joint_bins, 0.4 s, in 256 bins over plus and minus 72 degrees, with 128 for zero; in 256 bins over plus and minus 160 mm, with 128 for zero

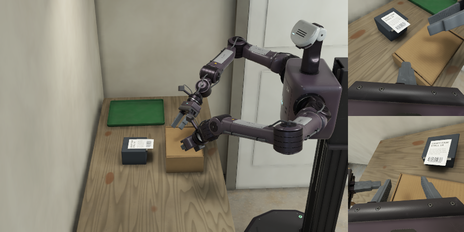R joints 99 40 -101 105 -31 -11 -46, 601 18 182, 55 59 -59, 44 -80 -40, 68. L joints 118 59 -124 112 -30 5 -82, 570 141 155, 48 -52 -71, -74 -68 0, 0. Torso joints 653. Base. Camera 555 1724 1241, 3 -86 -51, -100 -3 -1

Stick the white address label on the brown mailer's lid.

122 121 133 123 123 105 170 158 128 128 128 128 128 128 128 1 128 128 128 128
